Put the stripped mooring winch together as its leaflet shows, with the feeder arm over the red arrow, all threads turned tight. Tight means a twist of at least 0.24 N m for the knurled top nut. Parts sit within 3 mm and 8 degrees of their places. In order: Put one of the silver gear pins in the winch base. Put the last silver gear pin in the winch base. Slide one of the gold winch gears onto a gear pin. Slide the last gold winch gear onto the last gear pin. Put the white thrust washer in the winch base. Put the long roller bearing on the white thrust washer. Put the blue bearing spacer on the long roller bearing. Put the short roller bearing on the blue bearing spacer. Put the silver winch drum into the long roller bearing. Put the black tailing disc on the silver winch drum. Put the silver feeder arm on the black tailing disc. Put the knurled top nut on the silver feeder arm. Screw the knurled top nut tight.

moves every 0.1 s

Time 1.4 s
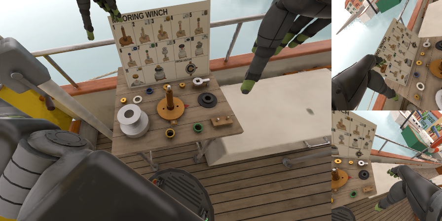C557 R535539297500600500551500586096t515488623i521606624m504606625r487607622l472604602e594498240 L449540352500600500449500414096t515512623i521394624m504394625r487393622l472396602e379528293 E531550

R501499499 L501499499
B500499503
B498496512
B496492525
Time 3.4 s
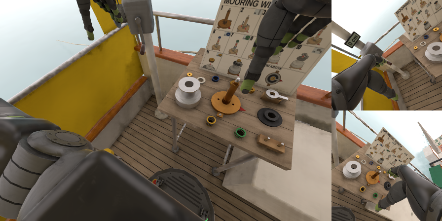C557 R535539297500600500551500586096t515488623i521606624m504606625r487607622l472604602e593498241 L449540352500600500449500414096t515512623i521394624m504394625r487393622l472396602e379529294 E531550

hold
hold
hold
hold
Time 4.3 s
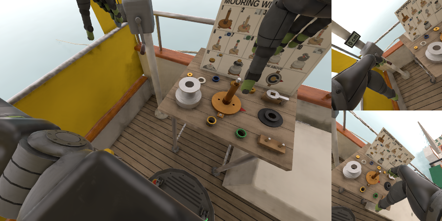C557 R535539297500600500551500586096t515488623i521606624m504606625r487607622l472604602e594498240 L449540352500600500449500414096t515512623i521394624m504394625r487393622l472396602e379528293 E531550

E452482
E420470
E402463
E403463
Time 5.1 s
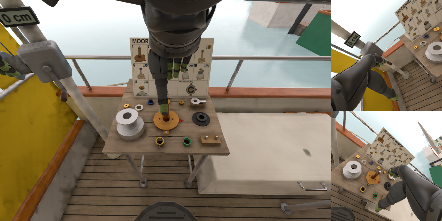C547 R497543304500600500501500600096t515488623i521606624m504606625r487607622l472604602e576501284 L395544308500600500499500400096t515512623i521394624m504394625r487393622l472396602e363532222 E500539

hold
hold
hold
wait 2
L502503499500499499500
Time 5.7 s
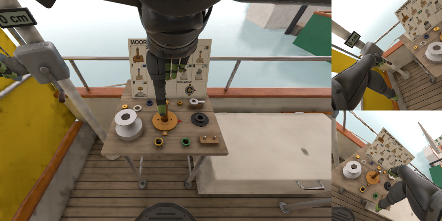C547 R496543304500600500500500600096t515488623i521606624m504606625r487607622l472604602e575501285 L395544307500600500500500400096t515512623i521394624m504394625r487393622l472396602e364532221 E500538

L502510499499497497500
L504518500498496495500
L508526501497495493500e494529508
L515531502497495491500e495534513
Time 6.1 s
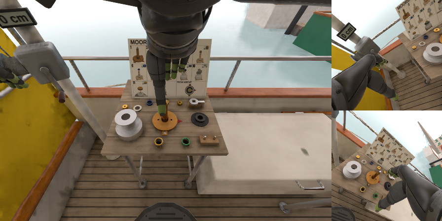C547 R496543304500600500500500600096t515488623i521606624m504606625r487607622l472604602e575502285 L397553307509600497506497400096t515512623i521394624m504394625r487393622l472396602e362540224 E500538

L524534505496495491500e497539519
L535535507496496491500e499541530
L544533509496498492500e504539538
L554525510498500493500e508535544
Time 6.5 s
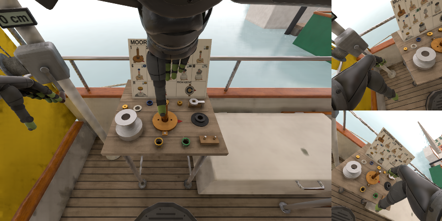C547 R496543304500600500500500600096t515488623i521606624m504606625r487607622l472604602e575502285 L410566310521598493510491401096t515512623i521394624m504394625r487393622l472396602e361557235 E500538

L561519508500501495500e513529549
L563513505501502498500e516521550
L562508501503503499500e520513549
L558503498504504500500e522505546
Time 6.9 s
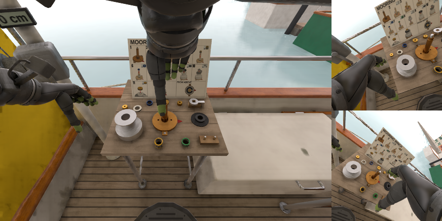C547 R496543304500600500500500600096t515488623i521606624m504606625r487607622l472604602e575501285 L436573313525597494507492401096t515512623i521394624m504394625r487393622l472396602e368567257 E500538

L551500495504504501500e521499541
L542498494505504502500e519495534
L532497494505503501500e516495525
L522497495503502501500e511495517
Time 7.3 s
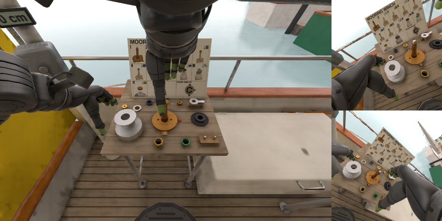C547 R496542304500600500500500600096t515488623i521606624m504606625r487607622l472604602e575501285 L455573311523597500502499400096t515512623i521394624m504394625r487393622l472396602e377565272 E500538

L511498496
L504499498501501500500
hold
hold
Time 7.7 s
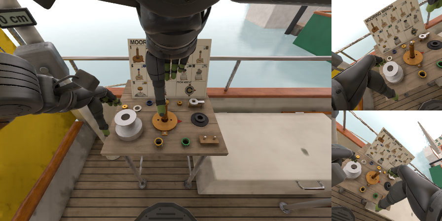C547 R496543304500600500500500600096t515488623i521606624m504606625r487607622l472604602e575501285 L457573310522597500501500400096t515512623i521394624m504394625r487393622l472396602e378565274 E500538

hold
hold
hold
L502498498
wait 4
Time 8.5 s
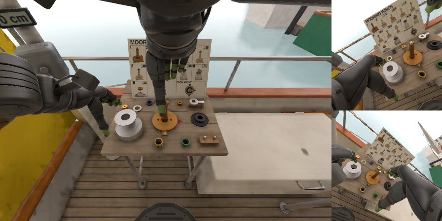C547 R496543304500600500500500600096t515488623i521606624m504606625r487607622l472604602e575501285 L457573310523597500500500400096t515512623i521394624m504394625r487393622l472396602e378565274 E500538

Li499500500m500513500r500505501
Li497500500m500539491r500528499l501515506
Li495500500m501556468r501560478l505546502
Li495500500m502546454r502558452l507563477
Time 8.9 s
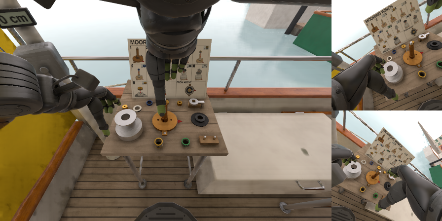C547 R496543304500600500500500600096t515488623i521606624m504606625r487607622l472604602e575501285 L457573310523597500500500400077t515512623i517395624m505445605r486442611l474429608e378565274 E500538

Lm502522461r504533448l506546454
Lr502507467l503517460
Lm500501493l501500479
Lm500500498r500500498
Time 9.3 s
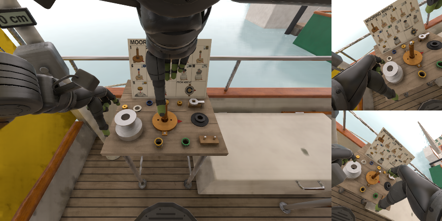C547 R496543304500600500500500600096t515488623i521606624m504606625r487607622l472604602e575501285 L457573310523597500501500400072t515512623i515395624m506456575r490460567l478461563e378565274 E500538

Lr500500499l501500497
Ll500500498
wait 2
Rm500497500
Ri498500500m500480498r500487501l500497502
Ri496500500m501453483r500460494l502476507
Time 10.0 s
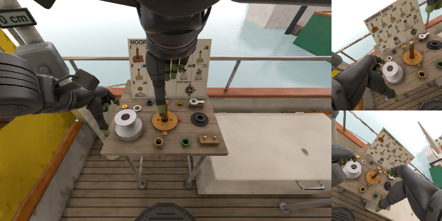C547 R496543304500600500500500600096t515488623i521606624m504600625r487604622l472604603e575501285 L457573310523597500500500400072t515512623i515395624m506456575r490460566l478461560e378565274 E500538

Ri495500500m502445459r502439468l506444494
Rm502461454r503450451l507440465
Ri498500500m501485468r502476457l504463454
Rr501495479l501491465
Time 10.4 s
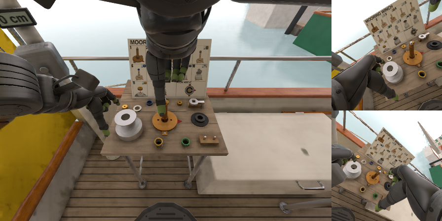C547 R496543304500600500500500600071t515488623i516604624m506544578r490540577l479538575e575501285 L457573310523597500500500400072t515512623i515395624m506456575r490460566l478461560e378565274 E500538

Rm500500496
Rr500500495l501501495
Rr500501495
hold
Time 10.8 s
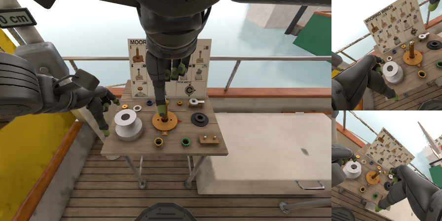C547 R496543304500600500500500600072t515488623i515605624m506544574r490540568l479539560e575501285 L457573310523597500500500400072t515512623i515395624m506456575r490460566l478461560e378565274 E500538

hold
R507502500500500501500t500502501i500498501 L507501499500501500500t500498501i500508502
R514507501500500503500t500507501i500493501 L515504500500503500500t500493502i500513502
R526515504500500505500t500512501i500488501 L528508502500507500500t500488501i500516501
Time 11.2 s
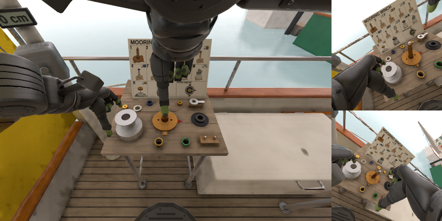C547 R497544304499600500500500600070t515489623i515604624m506544574r490540566l479539560e579503285 L459573310523597500499500400069t515511623i515399625m506456575r490460566l478461560e380565277 E500538

R537521506500500507500t500514501i500489500 L539513503500510500500t500487501i500512500
R544525507500500508500i500493499 L546516503500512500500i500510500
R546527506500500509500i500492500 L550517502500512500500i500512500
R547528506500500509500t500503498i500488500 L551517502500513500500t500496498i500512500
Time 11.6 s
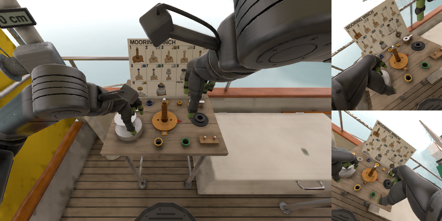C547 R514555307487599500500500600048t515504625i515589625m506544574r490540566l479539560e600517282 L477580312522597496482500402044t515497625i515418626m506456575r490460566l478461560e392570287 E500538

R547528507500500509500t500508499i500488500e556543469 L551517503501513500500t500492499i500512500
R547528507500500508500t500511500i500489500e553541460 L550518503501513500500t500490500i500512500
R545527507500500508500t500512500i500488500 L550518503500513500500t500489500i500508500
R543526507501500508500t500510500i500488500 L549517503500513499500t500489500i500506500
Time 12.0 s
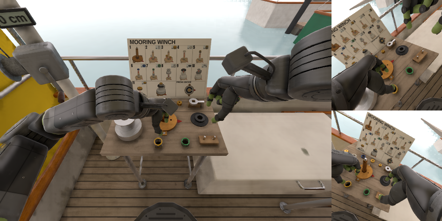C547 R533567310474597499500500600029t515515624i516574626m506544574r490540566l479539560e621534266 L499588313520598491463499407027t515487625i515433626m506456575r490460566l478461560e408575296 E500538

R539524506501500508500t500509500i500494500 L550518503501513499500t500490500i500504500
R528517504500500505500t500509500i500494500 L549518503501512499500t500489500
R517510502500500503500i500499500 L549518504500512499500t500497500i500505499e536506508
R506504501t500509498i501487497m500500499r500500499l500500499 L545516504500512499500t501485496i502516494m500500498r500500498l500500498
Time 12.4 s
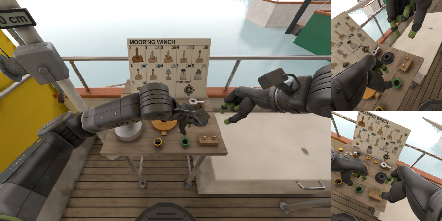C547 R546575313466594500499500600014t515525624i516565626m506544574r490540566l479539560e630545251 L520596315518597487447499415013t515475625i515437626m506456575r490460566l478461560e424579301 E500538

Rt500501500i500498500m500499500l500500499 L540514503501511499500t500497500i500499500m500500499r499500500l501500500
R499499499500500500500t500501500i500498500m500500501l500500501 L530510502501508499500t500494499i500502499r499500500l501500500
Rt501513497i501490497m500500499r500500498l500500499 L518506501500505499500t501488497i502508497m500500497r500500498l500500498
Rt500501500i499503500m500501500r500500501l500500501 L507502501t500501501i500497501m500500501r500500501l500500501
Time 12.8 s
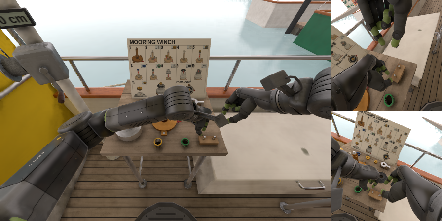C547 R546575313466594500499500600009t515528624i516561625m506543574r490540566l479539559e631546250 L533601316517598486437500422004t516468623i516442624m506456573r490460565l479461559e434581302 E500538

Rt500499501r500500501 L501500500i498491503l500500501
Rm500500501 Lt499508502m500500502r500500502
Li499495501
hold
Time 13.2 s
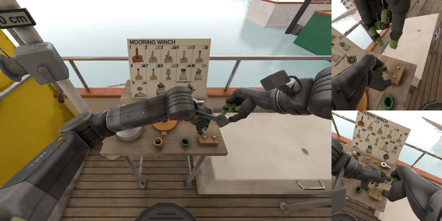C547 R546575313466594500499500600009t515530624i515563625m506544575r490540566l479539560e631546250 L534602316517597485436500423008t515470624i515437626m506456574r490460566l478461560e435581302 E500538

hold
R498498499 L498499499
L497499499
R498498499
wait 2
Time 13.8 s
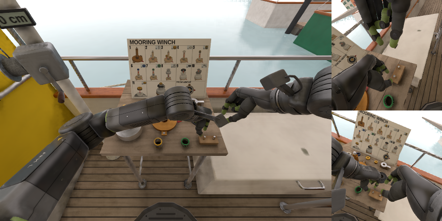C547 R546575313466594500499500600009t515530625i515563625m506544575r490540566l479539560e631545250 L534602316518597485436500423009t515470624i515436626m506456574r490460566l478461560e434581301 E500538

L502504498
L504509496
L505513495
L505514496
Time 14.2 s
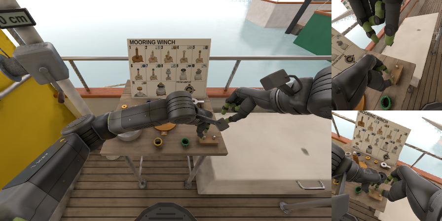C547 R546575313466594500499500600009t515530625i515563625m506544575r490540566l479539560e631545250 L535604315517597485436500423009t515470624i515436626m506456574r490460566l478461560e435583301 E500538

L504512496
L502509497
L500505498
hold
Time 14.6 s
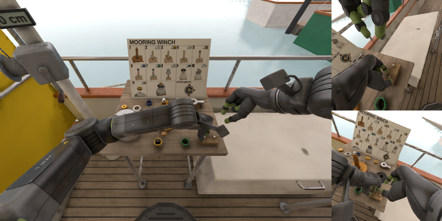C547 R546575313466594500499500600009t515530625i515563625m506544575r490540566l479539560e631545250 L537610314517597485436500423009t515470624i515436626m506456574r490460566l478461560e436586300 E500538

hold
hold
Lt500496500i501505500
L499500499
Lt500496500i500506500
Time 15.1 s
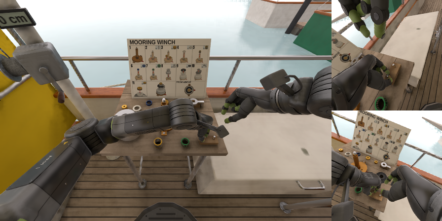C547 R546575313466594500499500600009t515530625i515563625m506544575r490540566l479539560e631545250 L537610314517597485436500423004t515467624i516441626m506456574r490460566l478461560e436586300 E500538

Lt500496500i500506500
Li500506500
Lt500497500i501506499
Lt500499500i501504499
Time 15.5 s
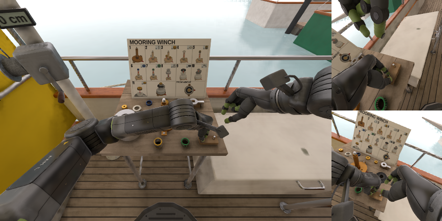C547 R546575313466594500499500600009t515530625i515563625m506544575r490540566l479539560e631545250 L537610314518597485436500423000t515465625i516445626m506456574r490460566l478461560e436586300 E500538

Lt500494498i501507497m500500499r500500499l500500499
Lt501489496i502510496m500500497r500500497l501500497
L500498499t501488496i502511496
L500492499m500500497r500500497l501499497
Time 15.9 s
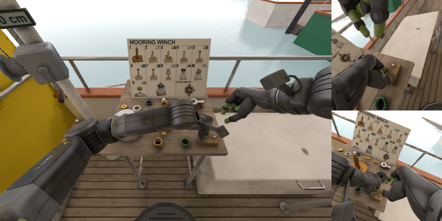C547 R546575313466594500499500600009t515530625i515563625m506544575r490540566l479539560e631545250 L537610314517597485436500423000t515464624i517446626m506456571r490460563l479461557e436586300 E500538

L498485499i501512496m500500497r500500497l501500497
L491479500501498500500m500500497l500500498
L483475502500496500500m500500497r500500497l500500498
L471471505500493500500e481484504
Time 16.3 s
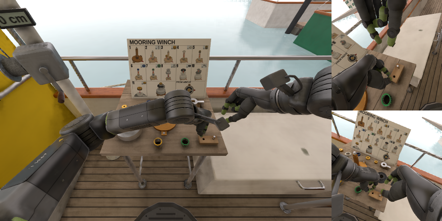C547 R546575313466594500499500600009t515530625i515563625m506544575r490540566l479539560e630545250 L532601315518597486439500421000t515464624i516446626m506456568r490460560l479460554e434582301 E500538

L461470506500490500500m500500497r500499497l500499498e473482503
L456468507500489500500
L455468507500489500500t502489497m500500497r500499498l500499498
L456468507500489501500
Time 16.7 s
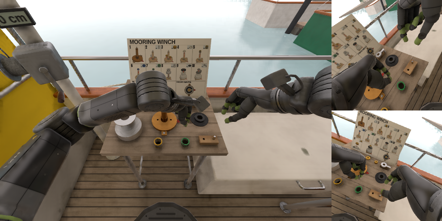C547 R546575313466594500499500600009t515530625i515563625m506544575r490540566l479539560e631545250 L514588318520597490453501412000t515464624i516446626m506456565r490459557l478459552e422575301 E500538

L456468507499488501500
L456470513499487500500m500499498r500499499l500499499
L457474520500488500500
L462483531500488500500
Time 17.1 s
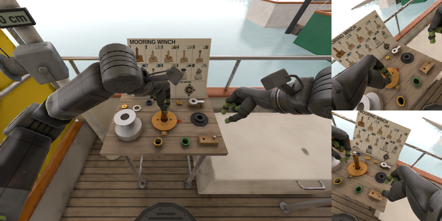C547 R546575313466594500499500600009t515530625i515563625m506544575r490540566l479539560e631546250 L496576326522597494470501405000t515464624i516446626m506455563r490458556l478458551e410569299 E500538

L469494539500488501500r499499499
L478509536500490501500
L485522527500493500500
L492538515500496500500e491519490
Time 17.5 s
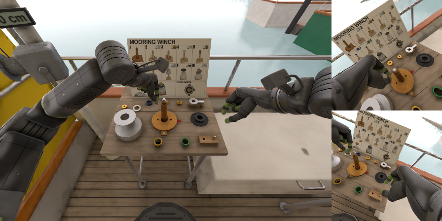C547 R546575313466594500499500600009t515530625i515563625m506544575r490540566l479539560e631546250 L488582339522597495482499402000t515464624i516446626m506455562r490458556l478458551e406570296 E500538

R499498498 L496548506e491524488
L498549500e492526487
L499546499e494525488
L500533499e496517491
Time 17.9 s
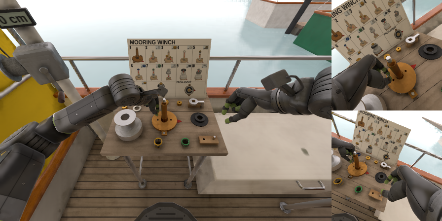C547 R546575313466594500499500600009t515530625i515563625m506544575r490540566l479539560e631546250 L488601340522597496483499402000t515464624i516446626m506455562r490458556l478458551e403581291 E500538

L499521499
L499508499
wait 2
L500499499
L500501499
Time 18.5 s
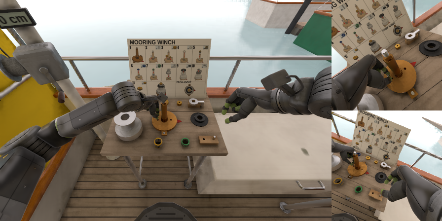C547 R546575313466594500499500600009t515530625i515563625m506544575r490540566l479539560e631546250 L488607340522597496483500401000t515464624i516446626m506455562r490458556l478458551e402583290 E500538

L500502499
L499502499
L499501500
L499501500
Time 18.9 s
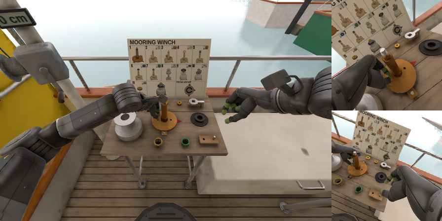C547 R546575313466594500499500600009t515530625i515563625m506544575r490540566l479539560e631546250 L488608341522597496483500401000t515464624i516446626m506455562r490458556l478458551e402584290 E500538

L499501499
L499502499
L499501499
L499502499
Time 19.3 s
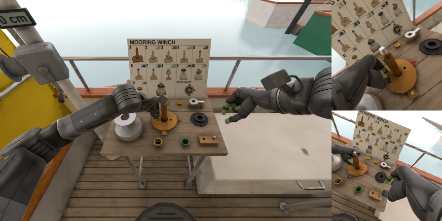C547 R546575313466594500499500600009t515530625i515563625m506544575r490540566l479539560e631546250 L488609341522597496483500401000t515464624i516446626m506455562r490458556l478458551e402584289 E500538

L499502499
L499503499
L499502499
L500501499
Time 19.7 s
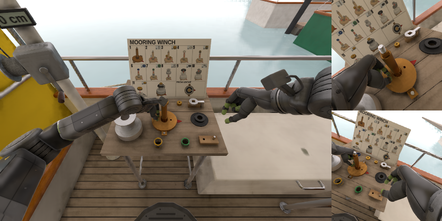C547 R546575313466594500499500600009t515530625i515563625m506544575r490540566l479539560e631546250 L488610341522597496483500401000t515464624i516446626m506455562r490458556l478458551e402585289 E500538

hold
hold
L499499499
R499500499 Lt501492497i501508497
